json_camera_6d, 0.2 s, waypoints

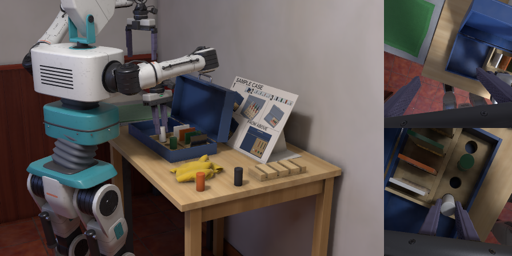R -130 10 2148, 10 97 21, -71 22 -67, 30. L -227 -328 2280, 0 95 31, 83 17 -53, 128. Base. Camera 744, 0 -95 -31
{"right": {"position": [-0.130, 0.010, 2.148], "rotation": [0.698, 0.081, -0.712, -0.709, 0.217, -0.671], "gripper": 0.030}, "left": {"position": [-0.227, -0.328, 2.280], "rotation": [0.557, -0.253, 0.791, 0.831, 0.172, -0.530], "gripper": 0.128}, "base": [0.000, 0.000, 0.000]}

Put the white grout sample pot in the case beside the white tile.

{"right": {"position": [-0.127, 0.014, 2.149], "rotation": [0.702, 0.137, -0.699, -0.709, 0.217, -0.671], "gripper": 0.000}, "left": {"position": [-0.227, -0.328, 2.280], "rotation": [0.557, -0.253, 0.791, 0.831, 0.172, -0.530], "gripper": 0.128}, "base": [0.000, 0.000, 0.000]}
